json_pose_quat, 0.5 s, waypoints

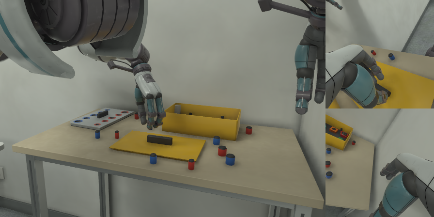R 444 -464 237, 0 0 -100, 100 0 0, 119, tips 21 -14 152, 30 130 154, 6 130 155. L 490 6 86, -1 0 -100, 33 94 0, 29, tips 21 -33 153, 30 -83 155, 5 -82 155. Base. Camera -178 -529 351, 79 56 -25, 58 -81 2
{"right": {"position": [0.444, -0.464, 0.237], "rotation": [0.000, -0.707, -0.707, 0.000], "gripper": 0.119, "thumb": [0.021, -0.014, 0.152], "index": [0.030, 0.130, 0.154], "middle": [0.006, 0.130, 0.155]}, "left": {"position": [0.490, 0.006, 0.086], "rotation": [0.004, -0.167, -0.986, 0.001], "gripper": 0.029, "thumb": [0.021, -0.033, 0.153], "index": [0.030, -0.083, 0.155], "middle": [0.005, -0.082, 0.155]}, "base": [0.000, 0.000, 0.000]}

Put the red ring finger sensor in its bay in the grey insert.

{"left": {"position": [0.428, -0.191, 0.075], "rotation": [-0.002, -0.315, -0.949, 0.004], "gripper": 0.028, "thumb": [0.022, -0.034, 0.153]}}
